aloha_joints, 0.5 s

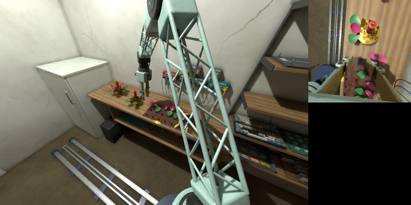R joints 1 37 91 2 53 -43, 847 -12 158, -2 2 -100, 65 -76 -3, 58. Torso joints 18. Base. Head -20 37. Camera 62 181 682, 75 -27 -60, -34 -94 0
[0.024, 0.651, 1.596, 0.030, 0.918, -0.746, 0.33, 0.018, 0.000, 0.000, 0.000, -0.344, 0.640]

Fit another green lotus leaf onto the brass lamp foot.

[0.083, 0.634, 1.683, 0.033, 0.853, -0.069, 0.33, 0.018, 0.000, 0.000, 0.000, -0.344, 0.641]
